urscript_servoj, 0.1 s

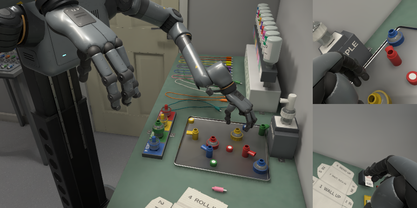R joints 60 98 -34 132 85 -77 56, 516 -253 506, 0 0 -100, 100 0 0, 96, tips 17 -13 122, 29 106 123, 6 107 125, -18 107 121. L joints 13 65 -47 101 23 -41 60, 554 344 72, 0 -1 -100, -100 -7 0, 58, tips 17 -9 124, 27 -84 125, 6 -83 125, -13 -40 67. Torso joints 827. Base. Camera 851 -529 729, -53 66 -53, 79 61 -4
servoj([1.0528, 1.7067, -0.5932, 2.2972, 1.4892, -1.3512, 0.9729]) # right
rq_move(0) # right
set_thumb([0.017, -0.013, 0.122]) # right
set_index([0.029, 0.106, 0.123]) # right
set_middle([0.006, 0.107, 0.125]) # right
set_ring([-0.018, 0.107, 0.121]) # right
servoj([0.2338, 1.1354, -0.8133, 1.7548, 0.4025, -0.7094, 1.0512]) # left
rq_move(101) # left
set_thumb([0.017, -0.009, 0.124]) # left
set_index([0.027, -0.084, 0.125]) # left
set_middle([0.006, -0.083, 0.125]) # left
set_ring([-0.013, -0.040, 0.067]) # left
set_torso([0.827])
set_base([0.000, 0.000, 0.0000])

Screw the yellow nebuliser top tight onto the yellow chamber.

servoj([1.0526, 1.7075, -0.5928, 2.2978, 1.4901, -1.3508, 0.9730]) # right
servoj([0.2368, 1.1143, -0.8128, 1.7387, 0.3803, -0.7303, 1.0649]) # left
rq_move(99) # left
set_middle([0.006, -0.084, 0.125]) # left
set_base([0.000, 0.000, 0.0002])
